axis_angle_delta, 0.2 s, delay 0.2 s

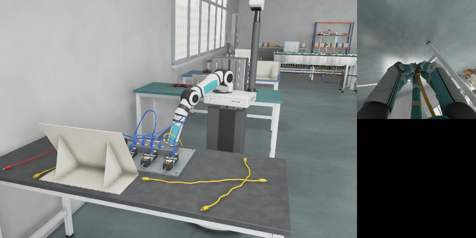R 577 -49 504, 8 56 -83, 20 80 56, 14, tips 0 -14 148, 14 -4 148, 10 13 148, -9 12 148, -14 -4 147. Base. Camera 2155 641 1499, -87 -41 -29, -43 90 1

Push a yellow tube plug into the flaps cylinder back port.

gripper: 0.0; thumb: 0.0 1.4 -0.8; index: -2.1 0.7 -1.2; middle: -1.2 -1.6 -1.2; ring: 1.3 -1.7 -1.3; little: 1.9 0.6 -1.1
base: 0.0 0.0 0.0
